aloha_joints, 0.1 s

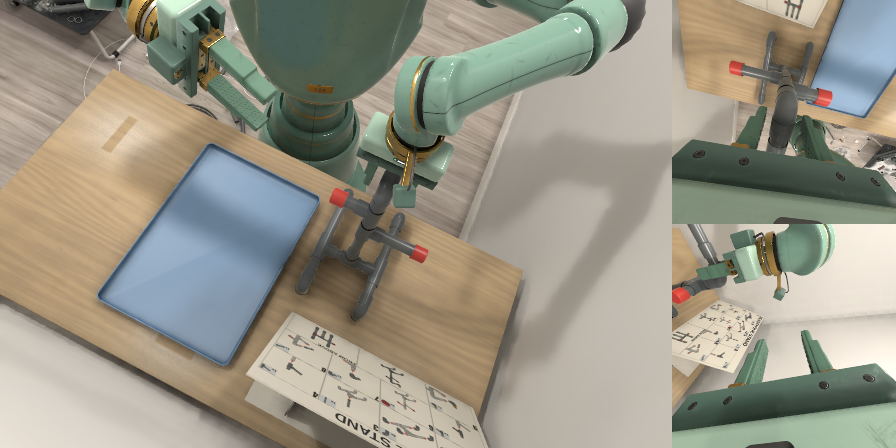R joints 119 58 -82 120 -103 35 -77, 513 -90 529, 59 78 -19, 6 19 98, 46. L joints 129 22 -104 86 -98 110 3, 506 94 358, -1 0 -100, -38 -92 0, 46. Torso joints 291. Base. Camera 802 -47 921, -37 11 -92, -3 99 12
[2.250, 0.381, -1.817, 1.493, -1.705, 1.917, 0.044, 0.42, 2.084, 1.015, -1.426, 2.099, -1.797, 0.606, -1.337, 0.42, 0.291, 0.000, 0.000, 0.000]

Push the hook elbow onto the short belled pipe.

[2.250, 0.379, -1.818, 1.491, -1.705, 1.920, 0.041, 0.42, 2.084, 1.015, -1.426, 2.098, -1.796, 0.606, -1.337, 0.42, 0.291, 0.000, 0.000, 0.000]
